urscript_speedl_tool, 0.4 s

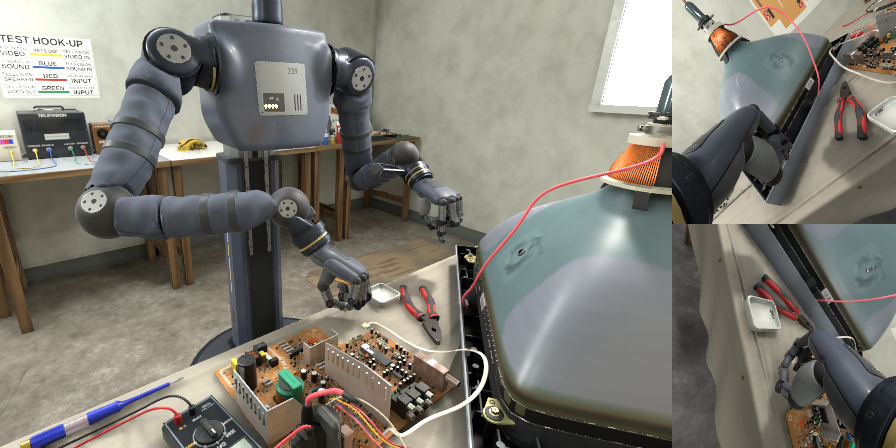R 27 394 614, 0 99 -16, 100 -1 -9, 0, tips 17 38 106, 19 54 108, 6 44 68, -10 41 61, -22 40 55. L 240 306 784, 18 95 -26, -48 32 82, 0, tips 21 -44 80, 18 -47 124, 6 -44 75, -10 -40 66, -22 -39 60. Base. Camera 1108, 1 34 94, 100 -2 0

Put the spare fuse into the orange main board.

speedl(in_tool([-0.013, -0.012, 0.000, 0.05, -0.01, 0.68]), a=5) # right
rq_move(255) # right
set_thumb([0.000, 0.000, 0.000]) # right
set_index([0.000, 0.000, 0.000]) # right
set_middle([0.000, 0.000, 0.000]) # right
set_ring([0.000, 0.000, 0.000]) # right
set_little([0.000, 0.000, 0.000]) # right
speedl(in_tool([0.000, 0.000, 0.000, 0.00, 0.00, 0.00]), a=5) # left
rq_move(255) # left
set_thumb([0.000, 0.000, 0.000]) # left
set_index([0.000, 0.000, 0.000]) # left
set_middle([0.000, 0.000, 0.000]) # left
set_ring([0.000, 0.000, 0.000]) # left
set_little([0.000, 0.000, 0.000]) # left
set_base([0.000, 0.000, 0.000])
